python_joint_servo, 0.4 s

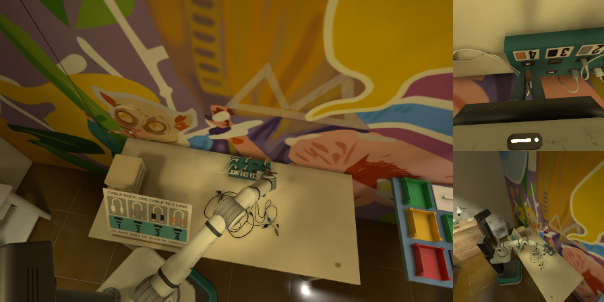R joints 6 66 66 55 26 -82, 858 -5 815, 54 30 -79, -49 87 0, 10. Torso joints 511. Base. Camera 173 -166 2194, 41 26 -87, 62 -78 6
arm.servo_j([0.107, 1.150, 1.152, 0.966, 0.450, -1.430])
arm.gripper.move(0.010)
torso.move(0.511)
base.move(0.000, 0.000, 0.000)

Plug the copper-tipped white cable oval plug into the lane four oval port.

arm.servo_j([0.106, 1.156, 1.149, 0.973, 0.447, -1.437])
arm.gripper.move(0.000)
